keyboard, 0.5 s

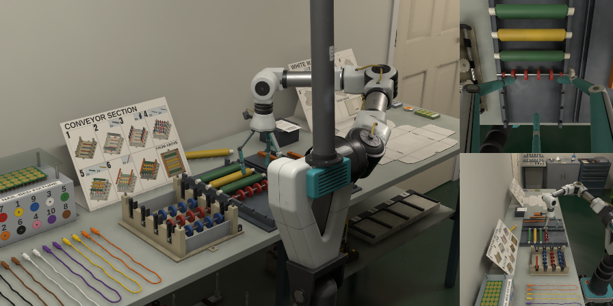R 111 922 2020, 0 100 -1, 98 0 20, 106, tips 0 -60 199, 52 30 200, -51 30 200. Base. Camera 1033, 0 39 92, 100 -1 0

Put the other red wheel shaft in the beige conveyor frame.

> d1 f13 w1
